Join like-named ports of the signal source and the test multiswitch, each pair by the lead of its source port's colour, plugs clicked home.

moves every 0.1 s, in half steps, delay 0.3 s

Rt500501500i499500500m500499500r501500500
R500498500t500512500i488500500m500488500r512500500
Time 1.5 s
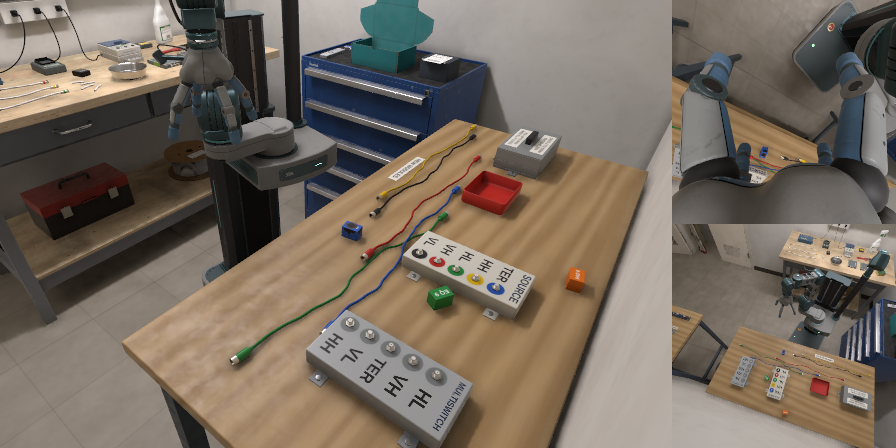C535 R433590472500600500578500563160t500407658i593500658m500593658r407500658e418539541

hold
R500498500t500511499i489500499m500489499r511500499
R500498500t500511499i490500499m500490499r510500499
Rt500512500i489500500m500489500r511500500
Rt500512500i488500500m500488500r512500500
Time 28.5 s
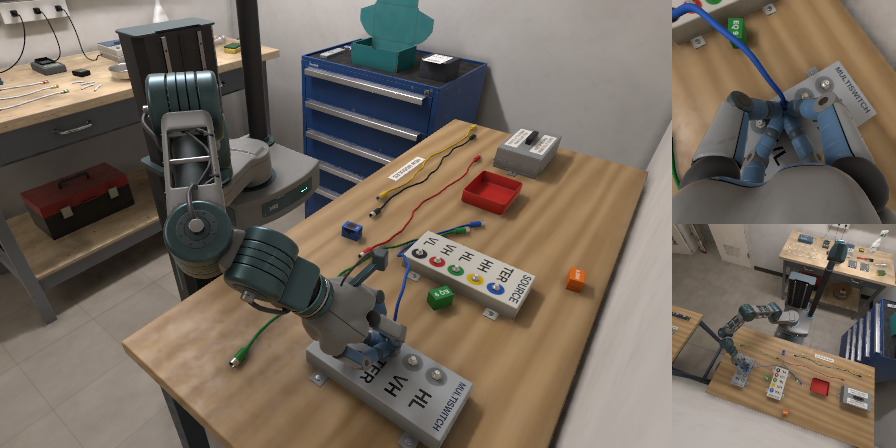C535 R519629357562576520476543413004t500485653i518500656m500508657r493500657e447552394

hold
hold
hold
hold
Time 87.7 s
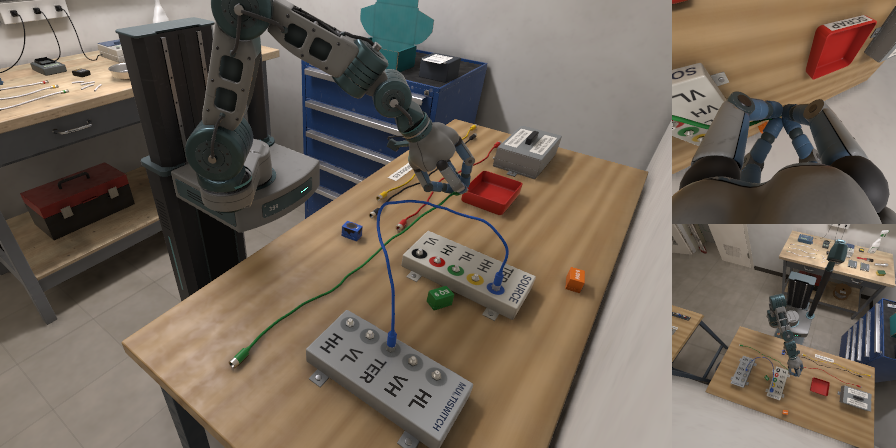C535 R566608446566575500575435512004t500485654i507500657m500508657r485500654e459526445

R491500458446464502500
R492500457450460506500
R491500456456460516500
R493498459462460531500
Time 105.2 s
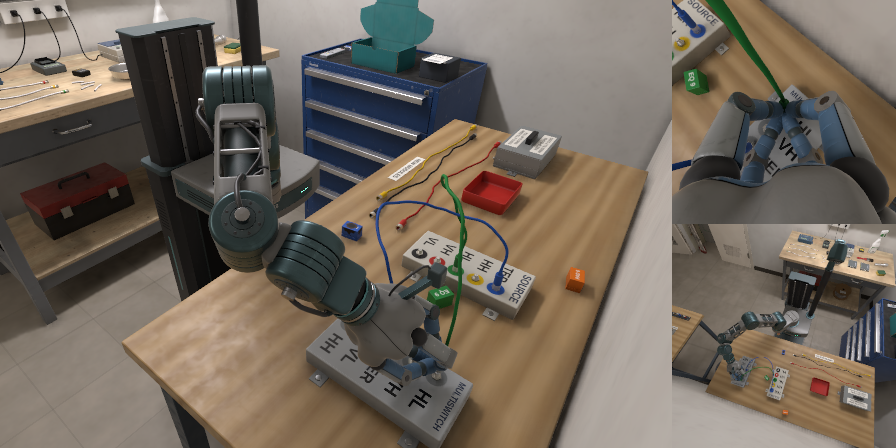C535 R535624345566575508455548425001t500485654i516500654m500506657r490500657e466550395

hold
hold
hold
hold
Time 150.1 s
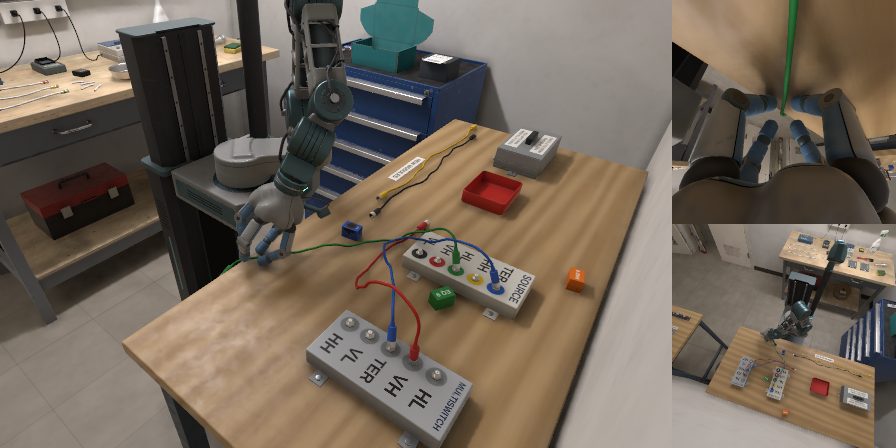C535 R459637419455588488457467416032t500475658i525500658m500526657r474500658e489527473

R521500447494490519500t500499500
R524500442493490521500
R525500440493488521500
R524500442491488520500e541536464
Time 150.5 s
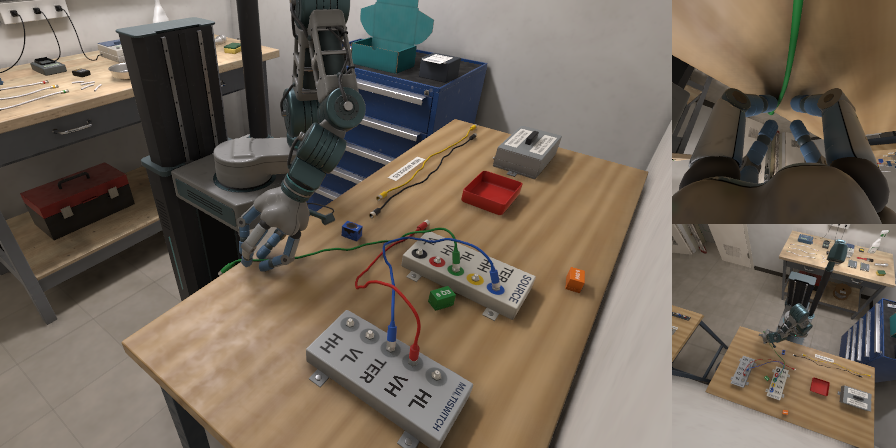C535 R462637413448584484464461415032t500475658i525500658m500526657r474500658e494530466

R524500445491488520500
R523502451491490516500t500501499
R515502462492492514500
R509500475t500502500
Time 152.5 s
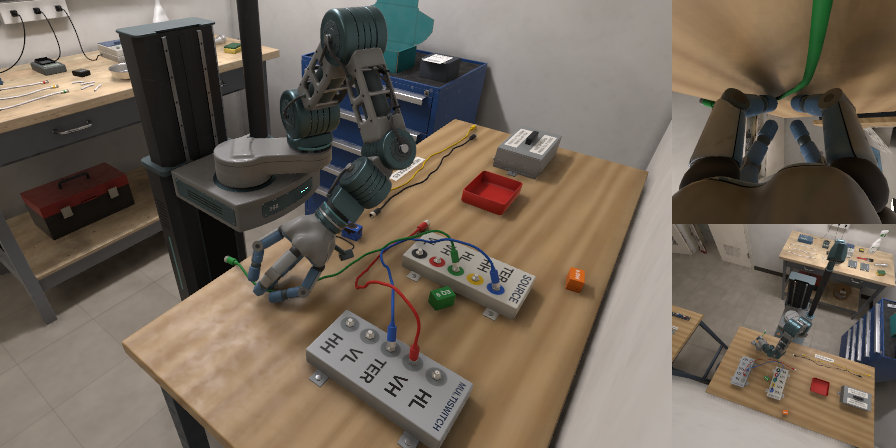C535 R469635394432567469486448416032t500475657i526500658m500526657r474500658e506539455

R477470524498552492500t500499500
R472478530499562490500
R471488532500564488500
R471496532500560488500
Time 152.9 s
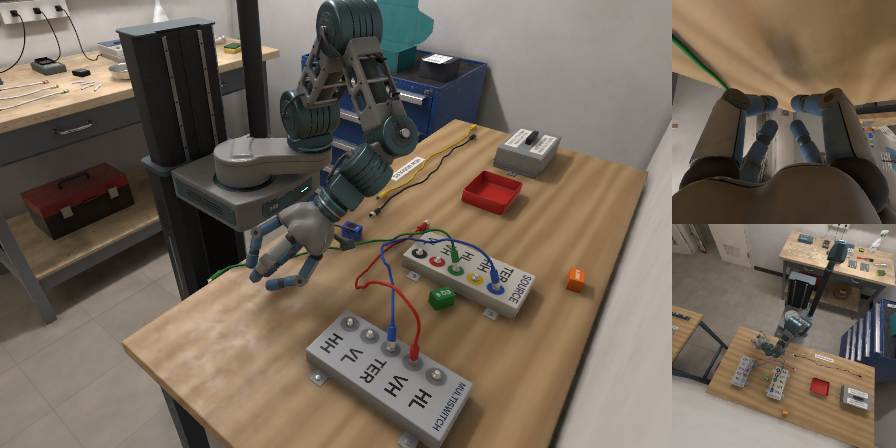C535 R467627396430569481471448420031t500475657i526500658m500526657r474500658e504537455

R471500532499556490500
R470500533498556492500
R468502532499554490500
R468502532500552491500
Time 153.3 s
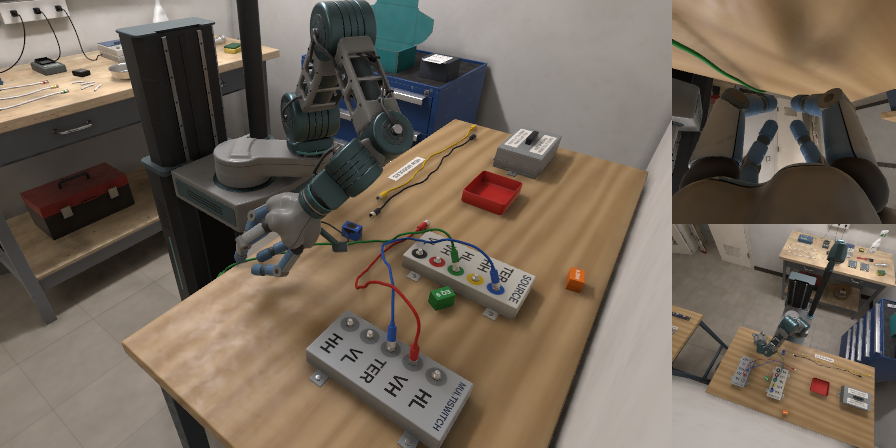C535 R461625404434575510435451441032t500474657i526500658m500526657r474500658e500537448

R473502528499544493500
R479502525499536493500
R486500517500522496500
R491500508501512498500
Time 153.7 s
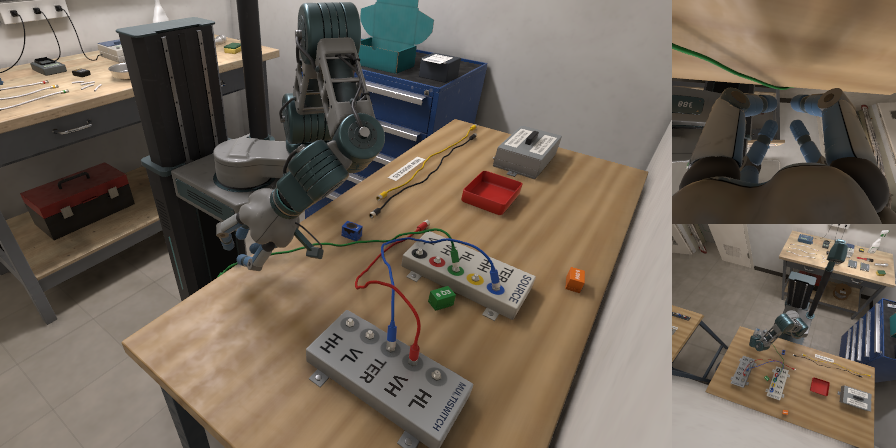C535 R455625411447579532415455471032t500474657i526500658m500526657r474500658e493537443

hold
hold
hold
R504496500498500499500
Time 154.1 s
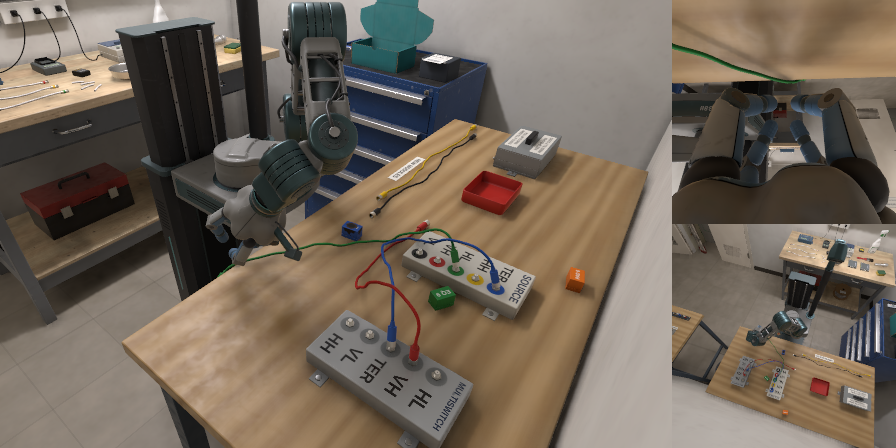C535 R453626414455580540411458484032t500474657i526500658m500526657r474500658e491537441

R511492501496498495500
R524478502491498488500
R542462503486498480500
R564452504479496472500
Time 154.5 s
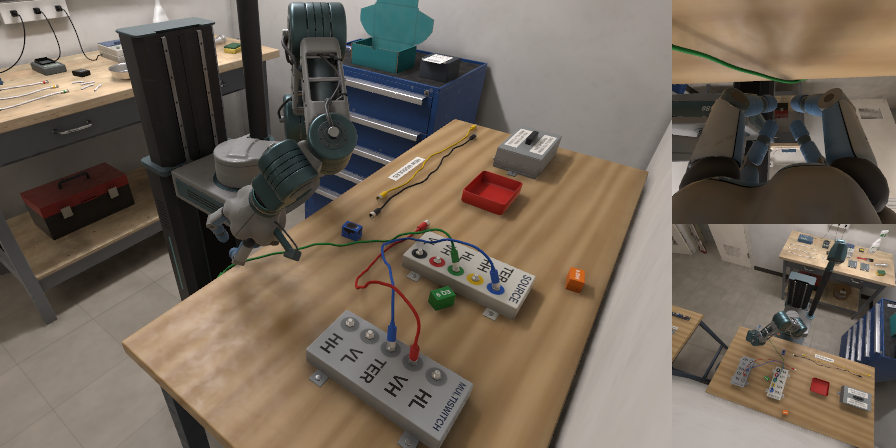C535 R454625414456581538410459484032t500474657i526500658m500526657r474500658e491536443

R578448508474496465500
R588452515471496463500
R593460518472496461500
R597466523472494461500
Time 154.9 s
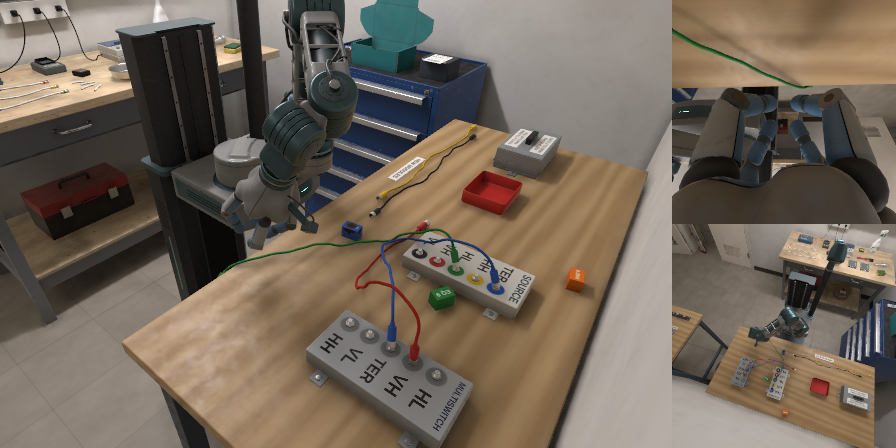C535 R466616415471592525404474486032t500474657i526500658m500526657r474500658e489530460

R601468525472494461500
R603474529472496461500
R606480528473496462500
R607486526475496463500
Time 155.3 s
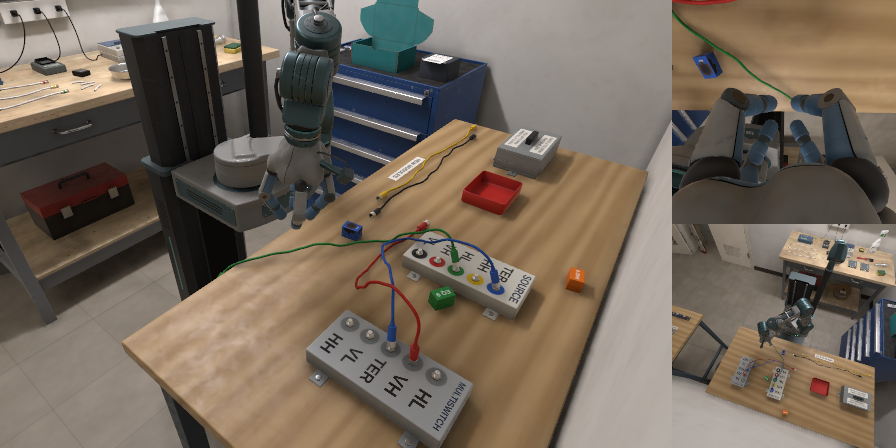C535 R487609419496600505401497485032t500474657i526500658m500526657r474500658e485525485

R608492525477496464500
R607500522479496468500
R607506517480496470500
R607512515481496473500
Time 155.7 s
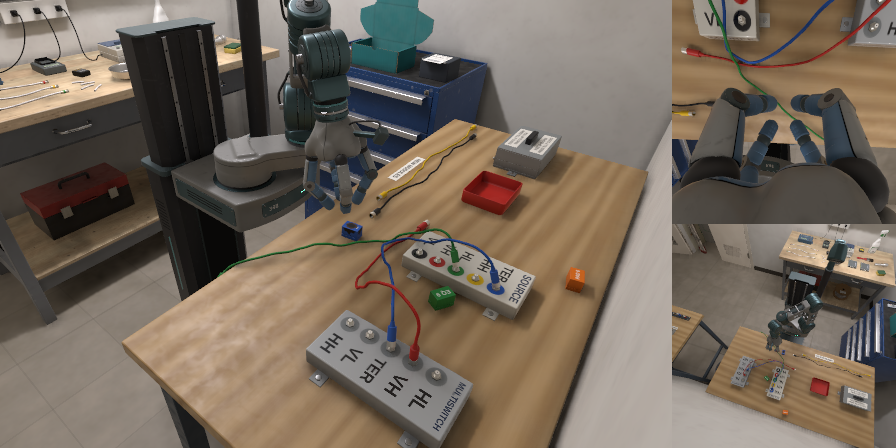C535 R510606424521597487404518481032t500474657i526500658m500526657r474500658e482523500

R603516513483498474500
R586516510487498479500
R568514506488498484500
R543510501492498491500
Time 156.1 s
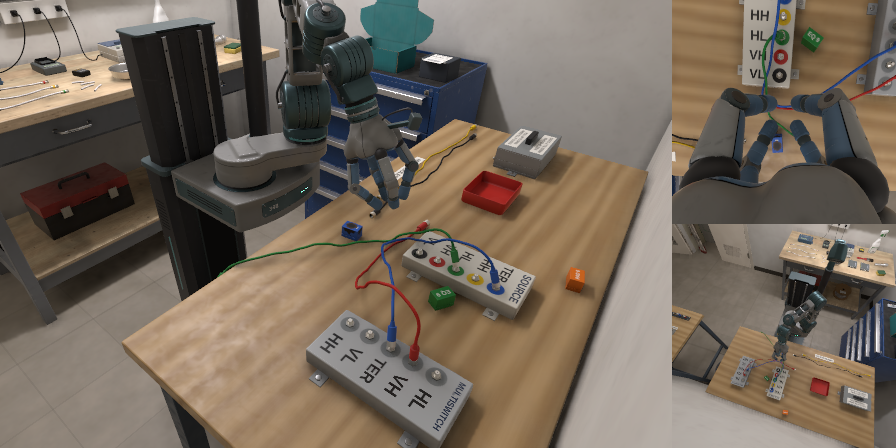C535 R532607427539589475409533475032t500474657i526500658m500526657r474500658e481523504

R522508501
R509504500499500497500
hold
hold
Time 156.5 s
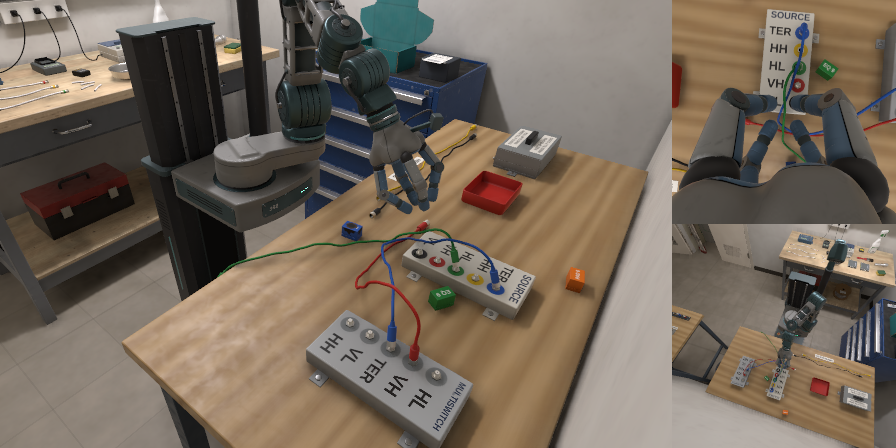C535 R542609428545584471412538472032t500474657i526500658m500526657r474500658e481524503

hold
hold
hold
R499500497
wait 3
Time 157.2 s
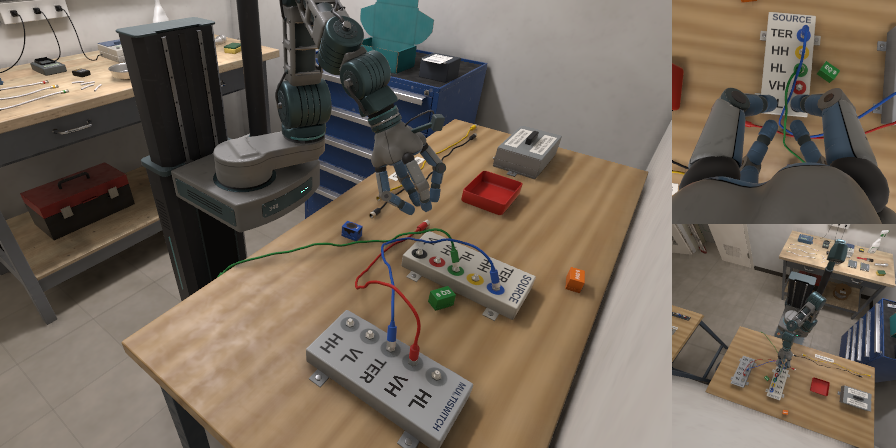C535 R543610428546584471412539472032t500474657i526500658m500526657r474500658e481524503

R496500500499500502500
R489500499496498502500
R476500498492494507500
R461500496486488513500
R447502493483484518500
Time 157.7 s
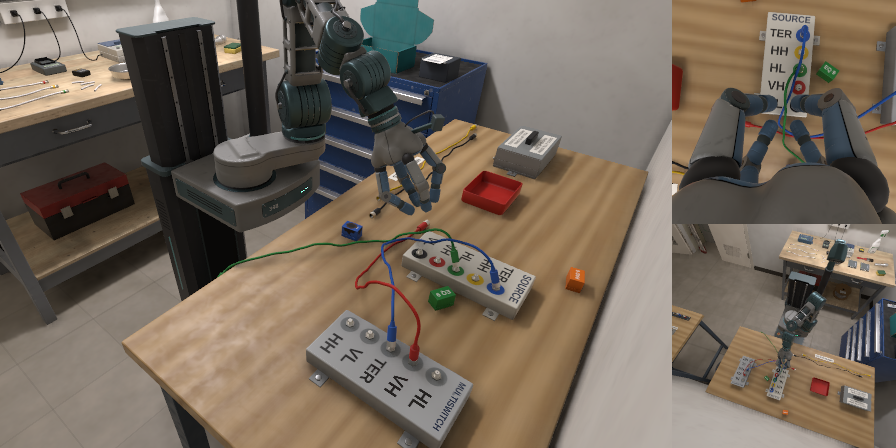C535 R542610428545584470412538472032t500474657i526500658m500526657r474500658e481524503

R439506490479482520500
R440514489475482523500e483502522
R441524490475480525500
R450536490476482521500
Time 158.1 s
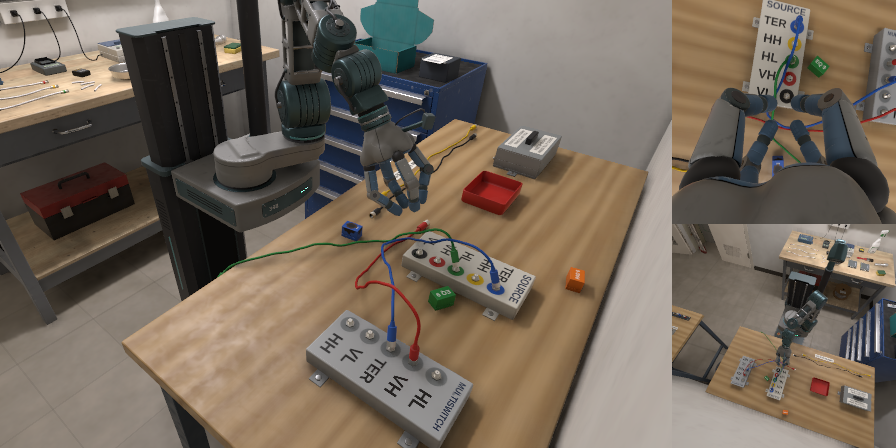C535 R533610426540585465412526461032t500474657i526500658m500526657r474500658e479524508

R466550487483488518500
R486558485491494511500
R504554481
R515548474
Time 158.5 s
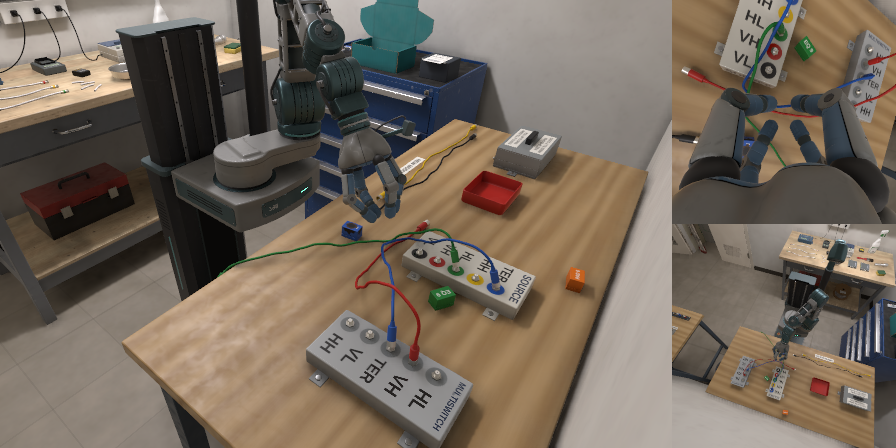C535 R522616424533584456416505446032t500474657i526500658m500526657r474500658e478524508

R520540472
R515526481
R509512489498500499500
hold
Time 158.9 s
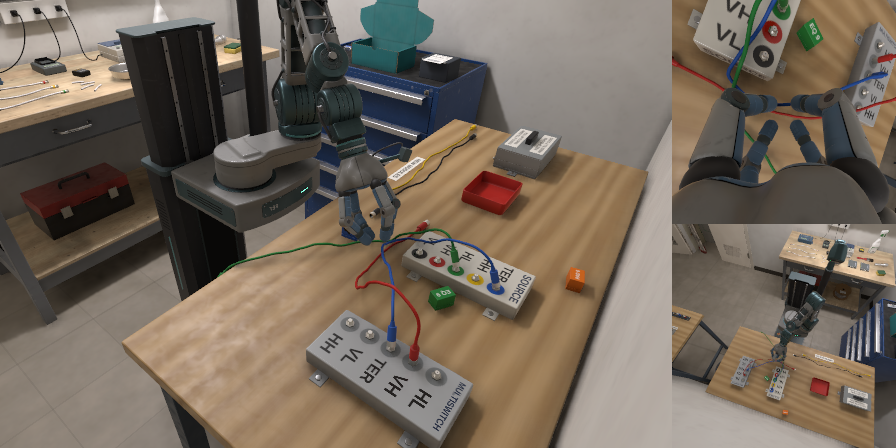C535 R522627419531584455417501445032t500474657i526500658m500526657r474500658e482525497

hold
hold
Rt500505500i494500500m500495500r506500500
hold
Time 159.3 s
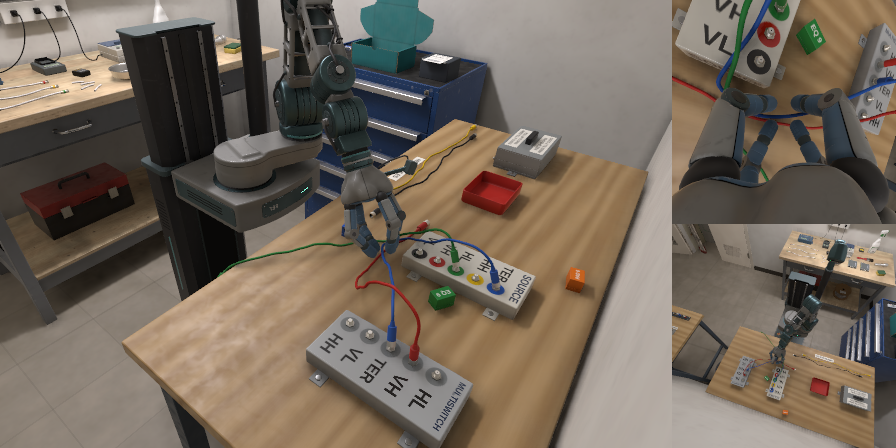C535 R524629417531583454417500445032t500474657i526500658m500526657r474500658e483525495

Rt500505500i494500500m500495500r506500500
Rt500505500i494500500m500495500r506500500
Rt500505500i494500500m500495500r506500500
Rt500505500i494500500m500495500r506500500
Rt500505500i494500500m500495500r506500500
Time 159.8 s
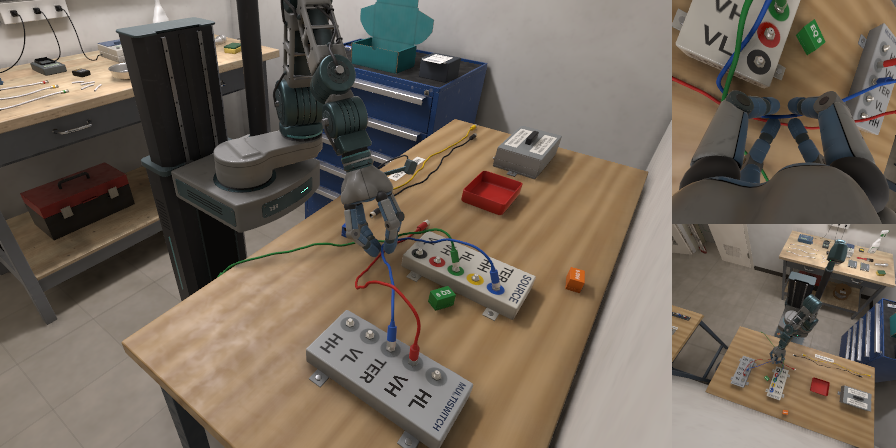C535 R524629417531583454417500445020t500480657i519500658m500520658r481500658e483525495

Rt500505500i494500499m500495500r506500499
Rt500506500i493500499m500494500r507500499
Rt500507499i492500499m500493499r508500499
Rt500502498i496500498m500492498r504500498
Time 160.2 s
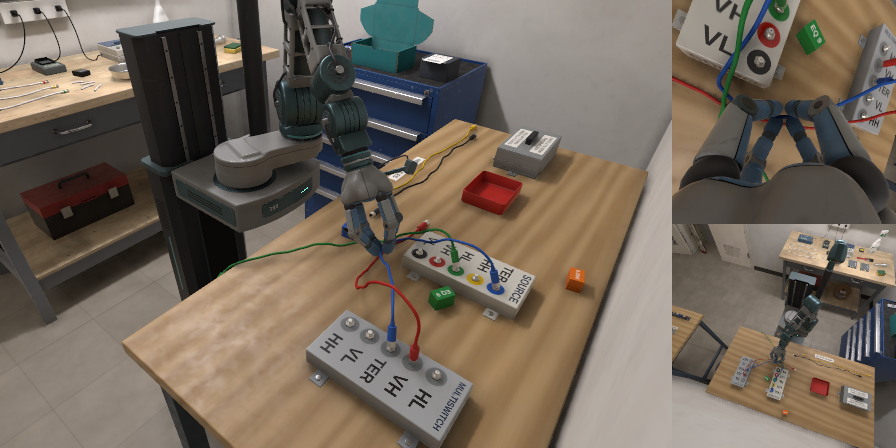C535 R524629417531583454417500445012t500485658i515500659m500516658r485500659e483525495

Rt500519489i473500483m500473484r527500483
Rt500533477i454500462m500454463r546500462
Rt500541466i446500442m500447443r554500442
Rt500540467i447500444m500448444r554500443
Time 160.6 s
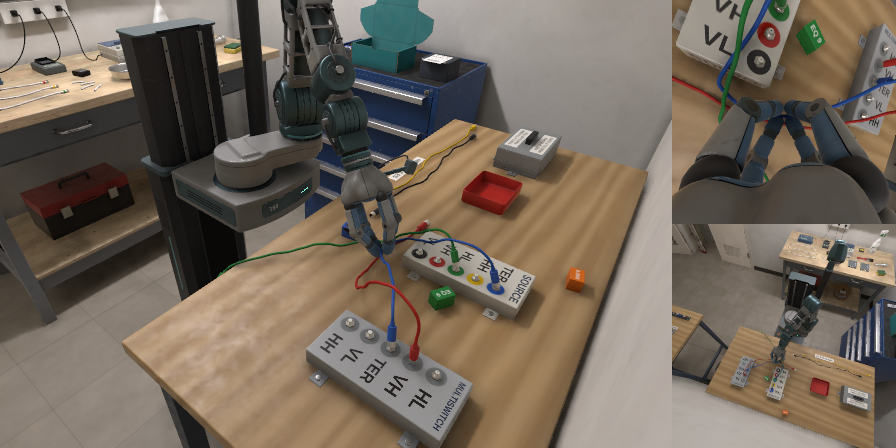C535 R524629417531583454417500445007t500487658i512500659m500513659r488500659e483525495

Rt500537469m500450446r551500445
hold
hold
hold
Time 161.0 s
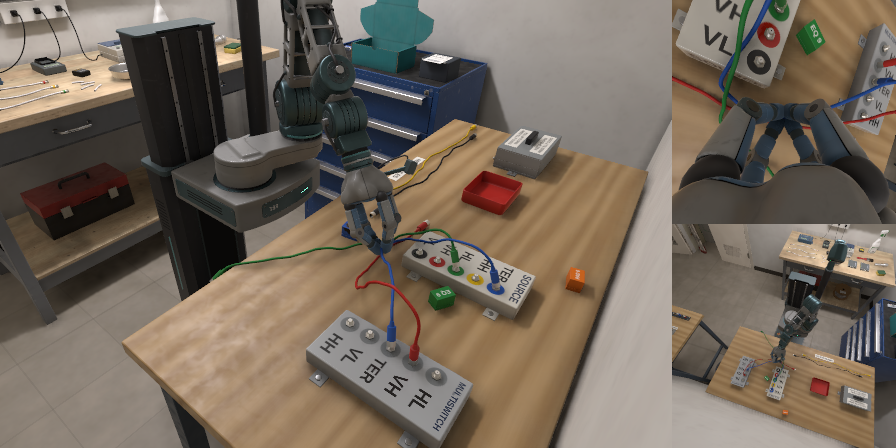C535 R524629417531583454417500445001t500491656i509500657m500511658r491500658e483525495

hold
hold
hold
hold
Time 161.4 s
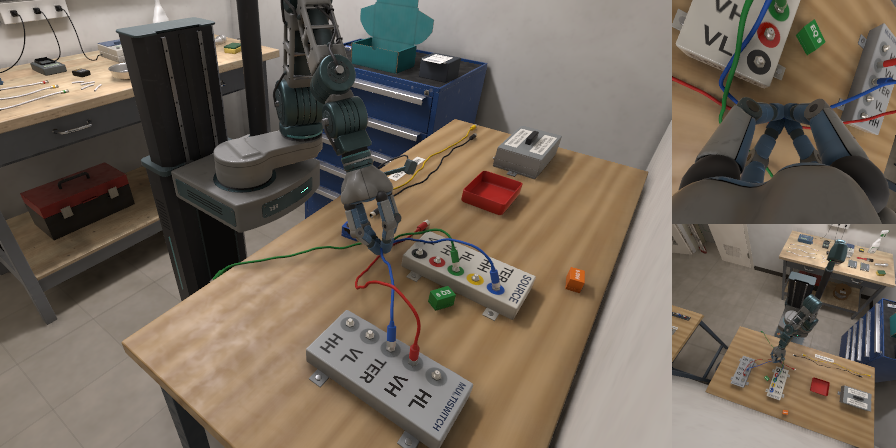C535 R524629417531583454417500445001t500491656i509500657m500511658r491500658e483525495

hold
hold
hold
R499500497
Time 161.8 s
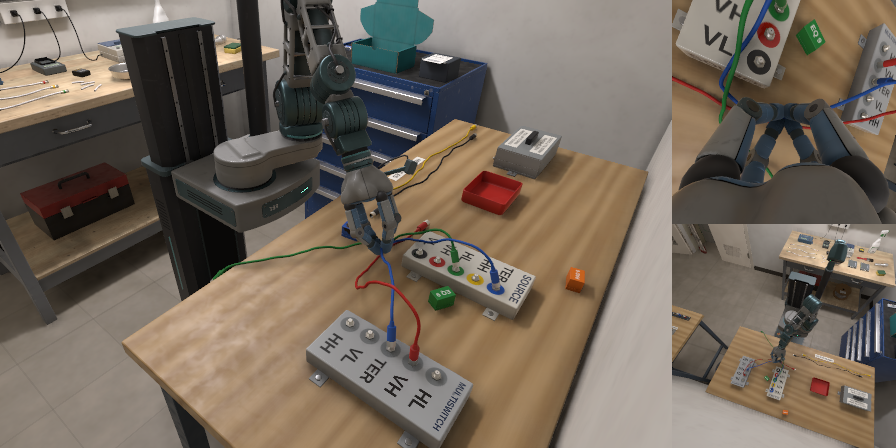C535 R524629417531583454417500445001t500491656i509500657m500510658r491500658e483525495

R498500492
R491496479
R485488466
R475474458504498500500
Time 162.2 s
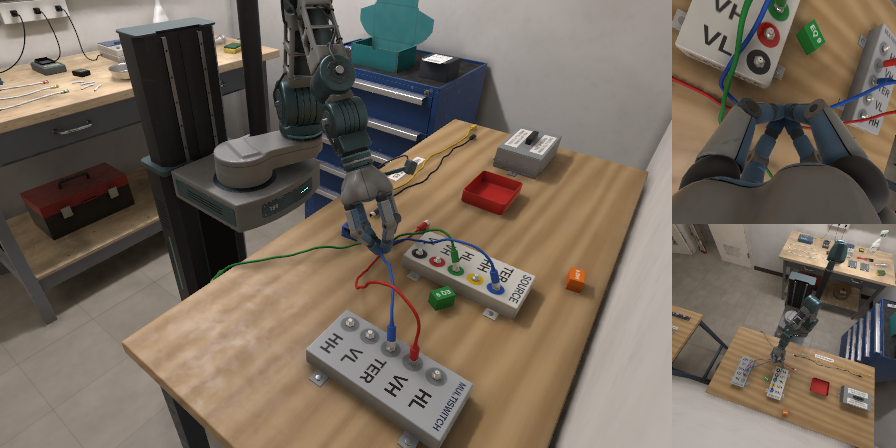C535 R524629417531583454417500445001t500491656i509500657m500510658r491500657e483525494

R471460458510498499500
R478446467515498495500
R489438475519500495500
R502432480524502495500
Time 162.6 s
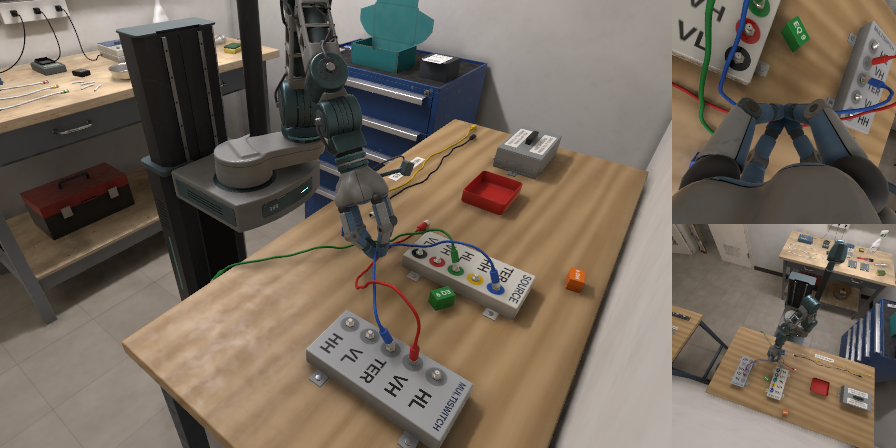C535 R520624409531585457417502444001t500491656i509500657m500510658r491500657e483525491

R511430481525506493500i450500445
R516430479525510493500
R522430478524512495500
R525436475521512496500
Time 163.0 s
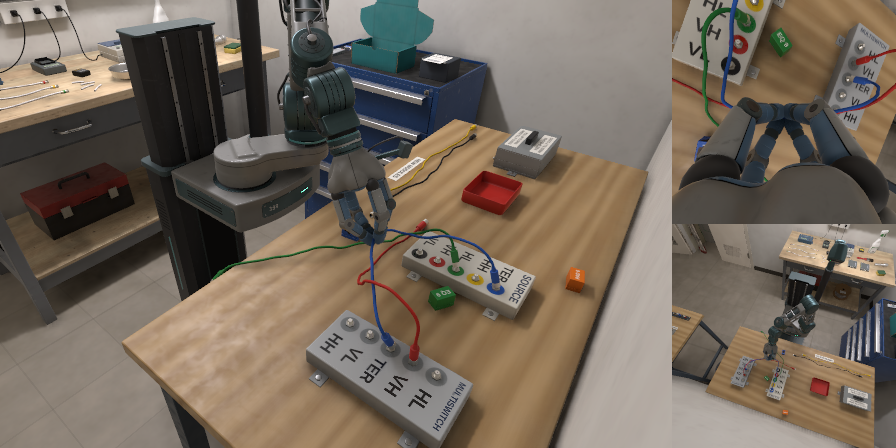C535 R519611405534589470416514447001t500491656i509500657m500510658r491500657e484525489

R528442470519514495500
R535444467516514495500
R541446461515514497500
R543454457514514496500
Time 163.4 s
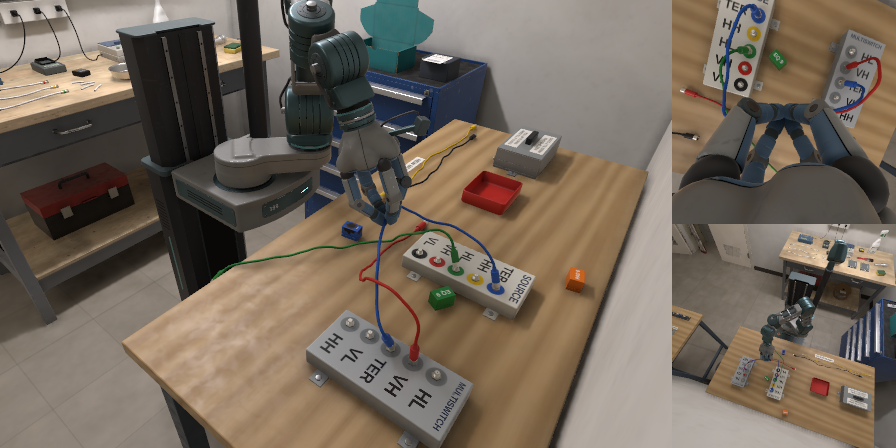C535 R524597400535592480413524458001t500491656i509500657m500510658r491500657e485525480

R542462455511514497500
R543472453507514495500
R544480451506514494500
R543486449505512496500
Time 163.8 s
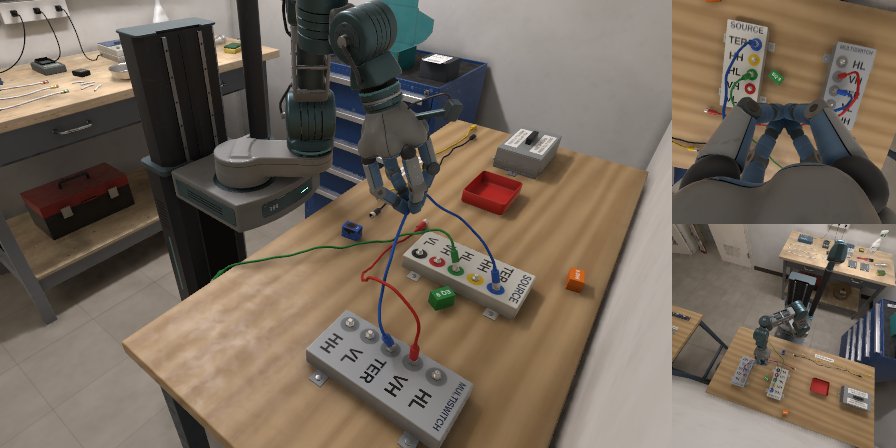C535 R532587392534593486409529470001t500491656i509500657m500511658r491500657e488527465

R542488446503512495500
R543490444503512495500
R545490445503510495500
R539494451502508497500
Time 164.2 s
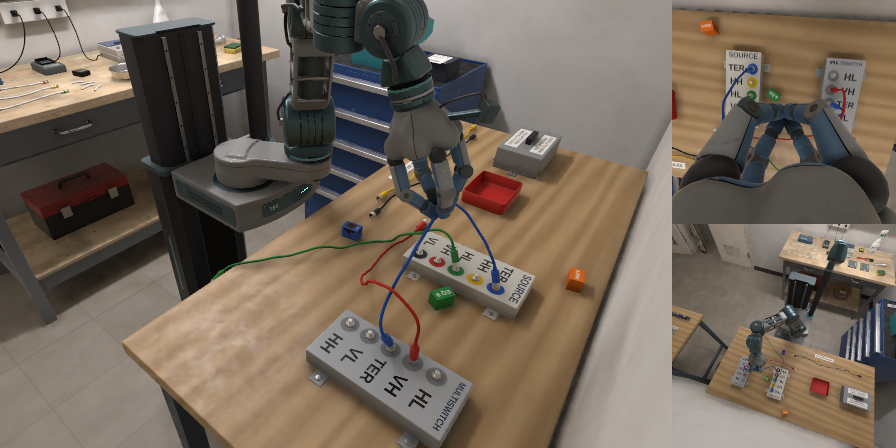C535 R541584381535593486407532479001t500491656i509500657m500511658r491500657e490530451

R532498460501506498500
R520498477
R510498487499502497500
R503498495
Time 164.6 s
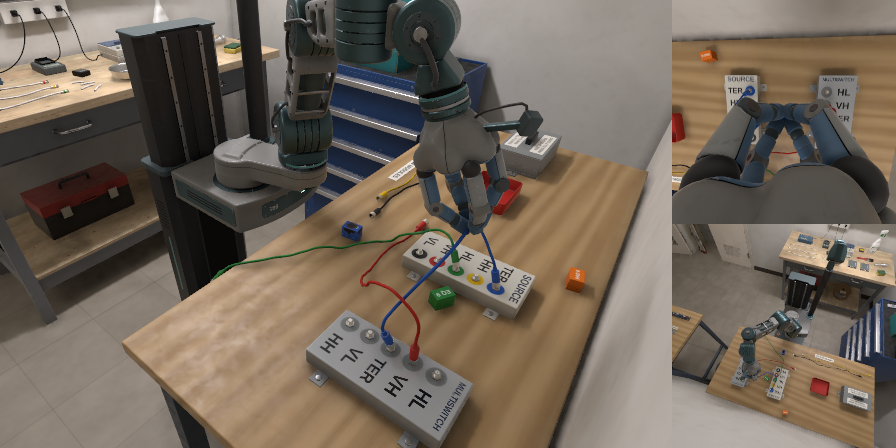C535 R550582371535593486407533486001t500491656i509500657m500511658r491500657e492533436

R501498498498500499500
hold
hold
hold
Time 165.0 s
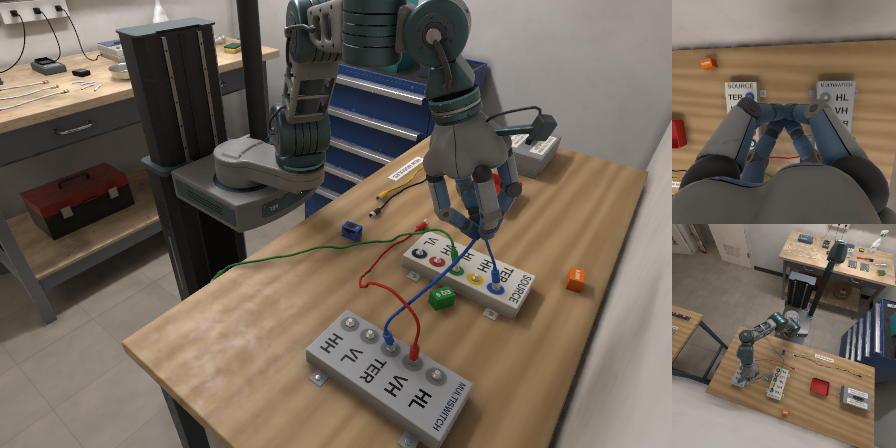C535 R551582369536592485407534487001t500491656i509500657m500511658r491500657e492534434

Rt500533474i453500452m500453453r547500452
Rt500515488i474500477m500473477r526500477
Rt500492499i504500496m500503496r496500496
Rt500484501i517500500m500515500r483500500
Rt500481503i519500502m500517502r481500502
Rt500477506i524500505m500516503r482500503
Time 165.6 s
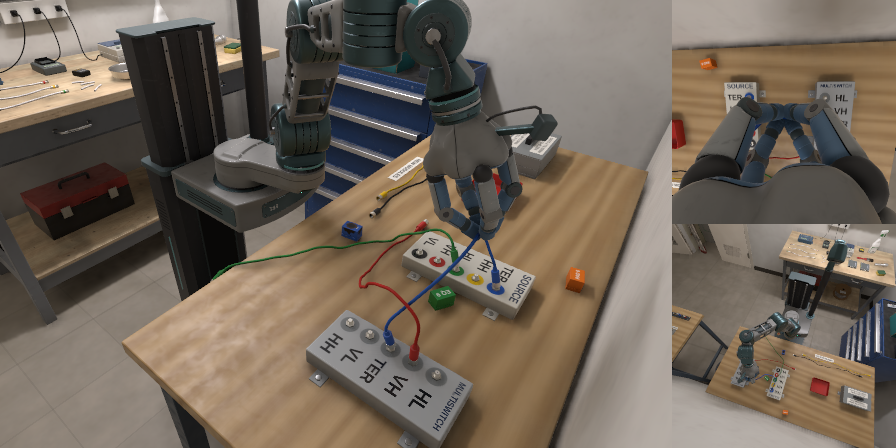C535 R551582369536592485407534486001t500490655i509500656m500511656r491500657e492534434

Rt500474508i527500507m500506501r494500501
Rt500471510i531500509m500500501r501500500
Rt500467511i535500510m500498500r503500500
Rt500497502i506500503m500498500
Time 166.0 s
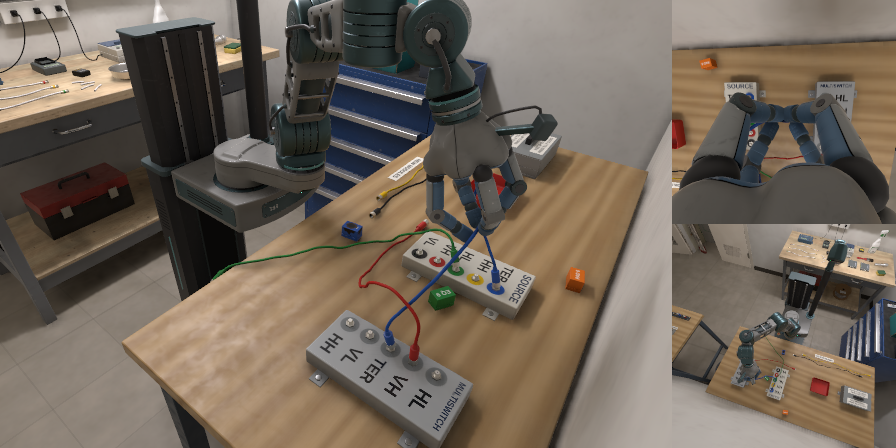C535 R551582369536592485407534486018t500490649i508500650m500528658r472500657e492534435

Rt500510498i492500499
Rt500512498i488500499
Ri492500499
hold
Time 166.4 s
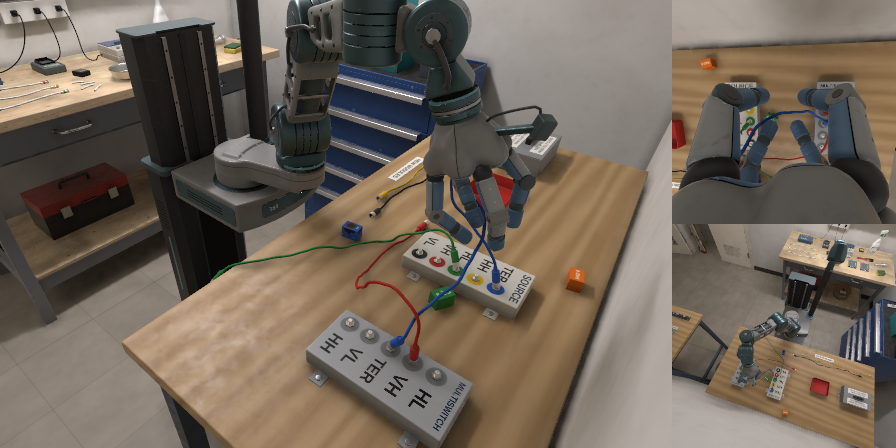C535 R551582369536592485407534486043t500464660i536500659m500526658r474500658e492534435

Rt500501500
hold
hold
R499500502
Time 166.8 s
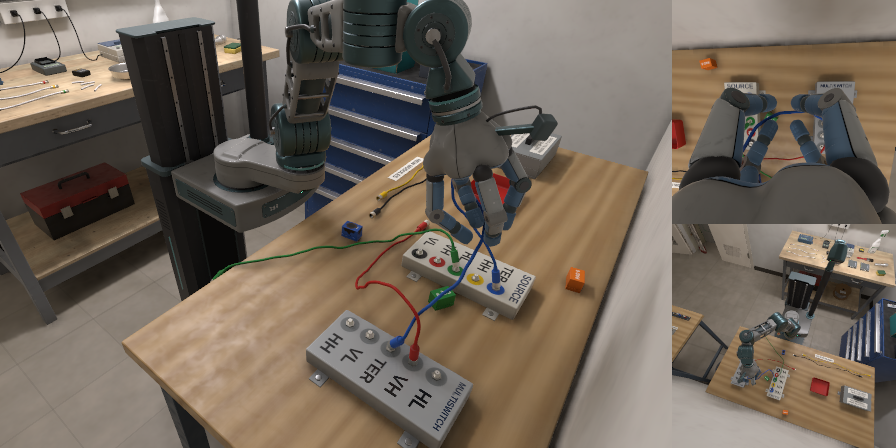C535 R551582369536592485407534486033t500474658i526500658m500526658r474500658e492534435

R496500507
R491500516501500498500
R483500525502498497500
R476500535503498495500
R471502543501498494500
R469504547500496496500
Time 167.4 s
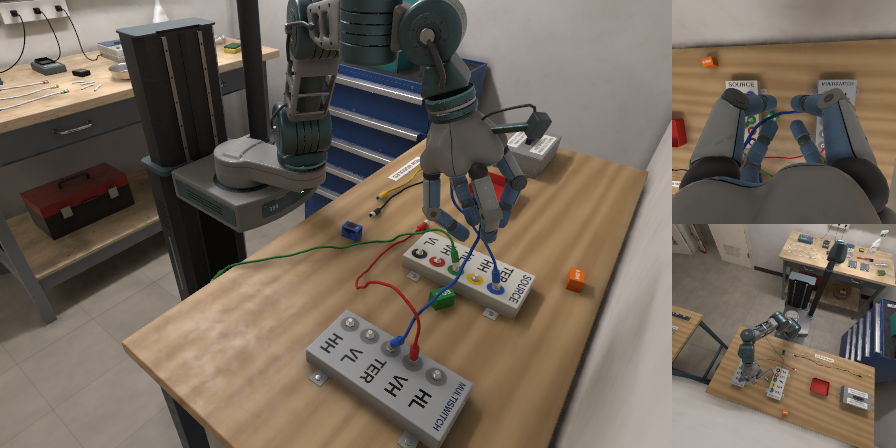C535 R549582372537592485407535486033t500474658i526500658m500526658r474500658e491532438

R469506547499496497500
R471510543497496498500
R471514543495496497500
R473518544493494496500
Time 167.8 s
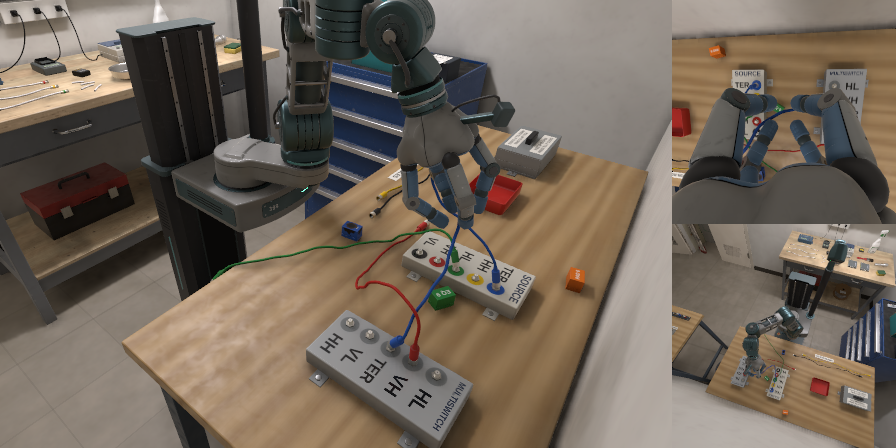C535 R543583381541590486409539484033t500474658i526500658m500526658r474500658e488528450

R473522540492494493500
R476524535492494493500
R481520529493496496500
R488514516
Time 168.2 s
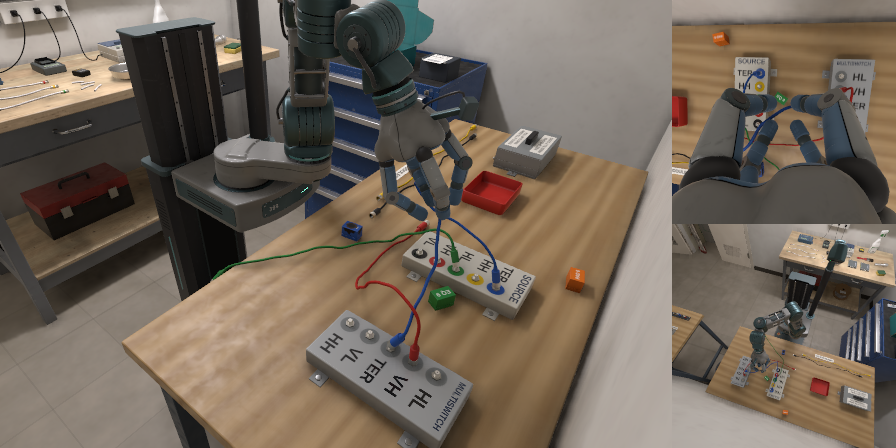C535 R537587390545588484412542479033t500474658i526500658m500526658r474500658e486526465

R493506508
R498502503500500500500
hold
R500500500
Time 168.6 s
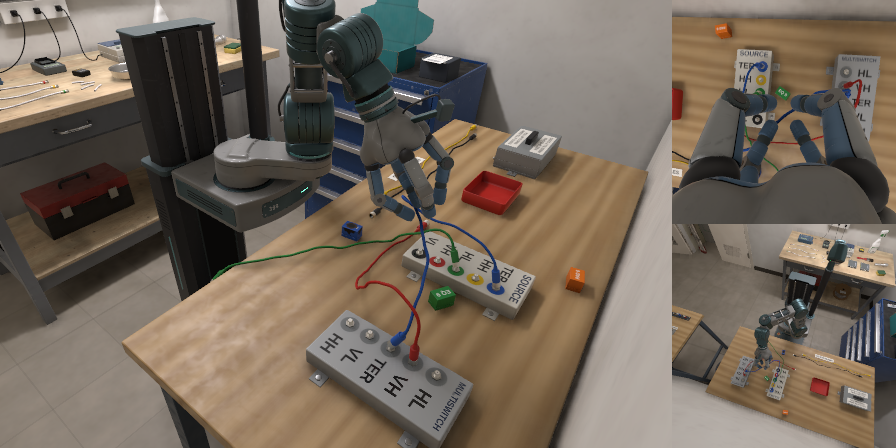C535 R535590394547586482413543476033t500474658i526500658m500526658r474500658e485525471

hold
hold
hold
hold
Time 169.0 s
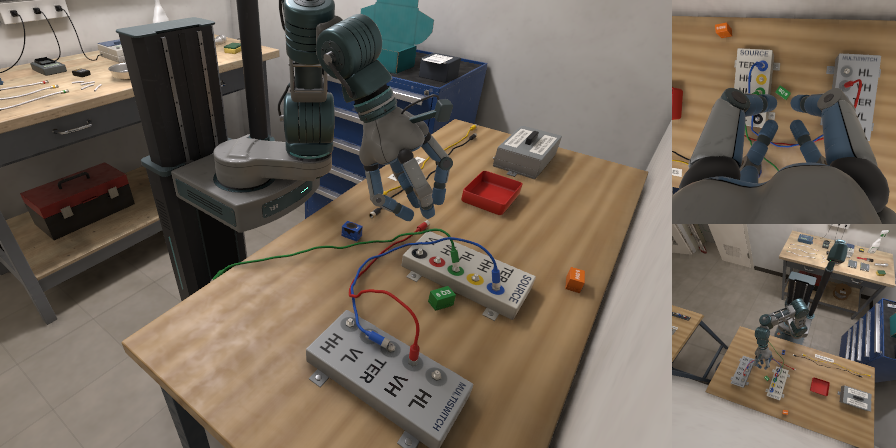C535 R535590394548586481413543476033t500474658i526500658m500526658r474500658e485525471

hold
hold
hold
hold
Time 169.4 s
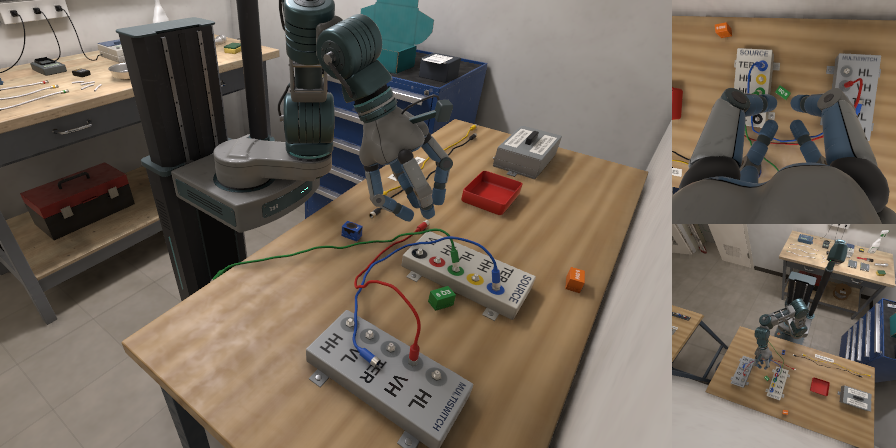C535 R535590394548586481413543476033t500474658i526500658m500526658r474500658e485525471

hold
hold
hold
hold
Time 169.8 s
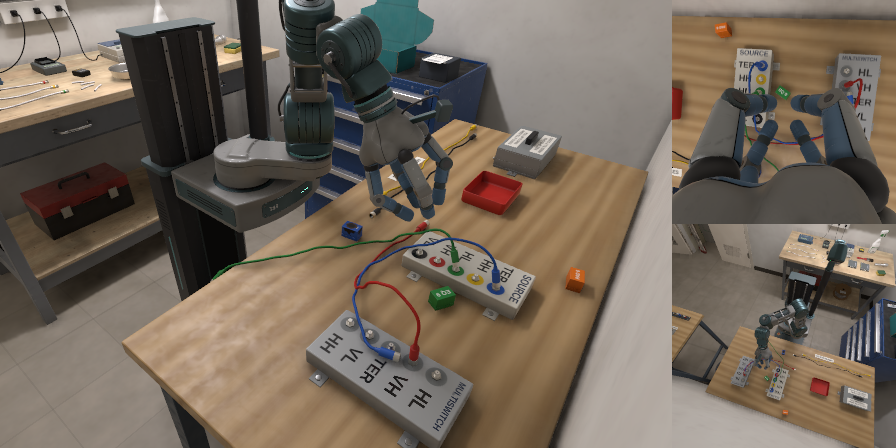C535 R535590394548586481413543476033t500474658i526500658m500526658r474500658e485525471

hold
hold
hold
hold
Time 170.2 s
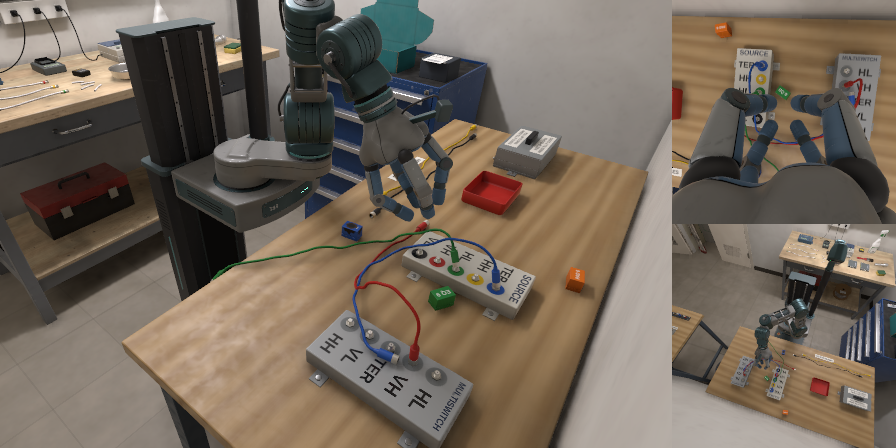C535 R535590394548586481413543476033t500474658i526500658m500526658r474500658e485525471

hold
hold
hold
hold
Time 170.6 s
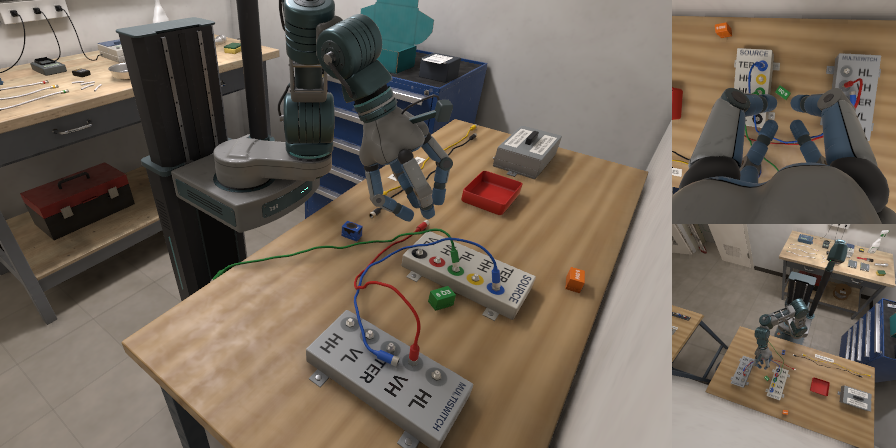C535 R535590394548586481413543476033t500474658i526500658m500526658r474500658e485525471

hold
hold
hold
hold
